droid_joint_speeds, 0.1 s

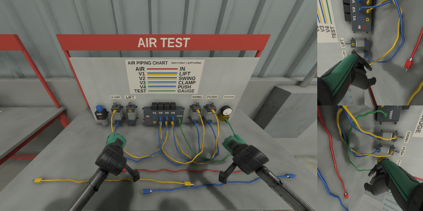R joints -9 45 -6 136 -5 -84 -5, 401 -365 956, 12 -75 -65, 96 27 -13, 13, tips 15 27 124, 15 66 125, 7 43 74, -10 40 66, -21 39 60. L joints 3 23 -28 134 -27 -91 -6, 416 220 958, 22 68 -70, -95 31 0, 13, tips 15 -27 124, 15 -67 125, 6 -43 74, -10 -40 66, -21 -39 60. Torso joints 318. Base. Head 0 30. Camera 116 0 1395, 84 0 -54, 0 -100 0

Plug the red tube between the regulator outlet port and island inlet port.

[-0.59, -0.10, 0.50, -0.02, -0.37, 0.15, 0.49, 0.87, 0.000, 0.000, 0.000, 0.000, 0.000, 0.000, 0.000, 0.000, 0.000, 0.000, 0.000, 0.000, 0.000, 0.000, 0.000, -0.01, -0.37, -0.45, -0.23, -0.93, -0.50, 0.35, 0.87, 0.000, 0.000, 0.000, 0.000, 0.000, 0.000, 0.000, 0.000, 0.000, 0.000, 0.000, 0.000, 0.000, 0.000, 0.000, -0.001, 0.000, 0.000, 0.00, 0.00, 0.00]
